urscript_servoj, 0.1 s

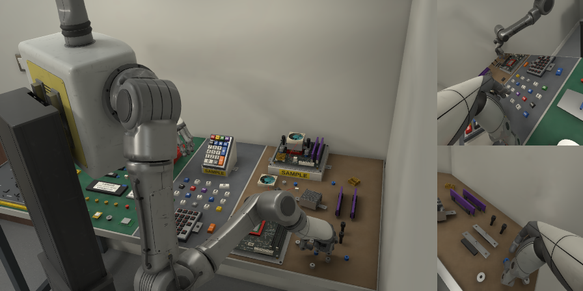R joints -19 16 -6 116 -12 -67 61, 420 -412 22, 14 11 -98, 68 -73 2, 10, tips 17 32 122, 18 69 124, 7 47 80, -11 43 71. L joints 26 71 -63 139 58 -43 -12, 378 192 133, 0 0 -100, -14 99 0, 104, tips 9 10 133, 25 -112 135, 7 -113 135, -11 -113 131. Torso joints 906. Base. Camera -307 -903 880, 54 67 -51, 75 -66 -7
servoj([-0.3272, 0.2822, -0.1005, 2.0300, -0.2169, -1.1625, 1.0699]) # right
rq_move(231) # right
set_thumb([0.017, 0.032, 0.122]) # right
set_index([0.018, 0.069, 0.124]) # right
set_middle([0.007, 0.047, 0.080]) # right
set_ring([-0.011, 0.043, 0.071]) # right
servoj([0.4582, 1.2470, -1.1075, 2.4304, 1.0178, -0.7424, -0.2090]) # left
rq_move(0) # left
set_thumb([0.009, 0.010, 0.133]) # left
set_index([0.025, -0.112, 0.135]) # left
set_middle([0.007, -0.113, 0.135]) # left
set_ring([-0.011, -0.113, 0.131]) # left
set_torso([0.906])
set_base([0.000, 0.000, 0.0000])

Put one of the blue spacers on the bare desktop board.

servoj([-0.3265, 0.2778, -0.0998, 2.0282, -0.2248, -1.1615, 1.0682]) # right
rq_move(232) # right
set_thumb([0.016, 0.032, 0.122]) # right
set_index([0.018, 0.068, 0.124]) # right
set_ring([-0.011, 0.043, 0.072]) # right
set_base([0.000, 0.000, -0.0003])
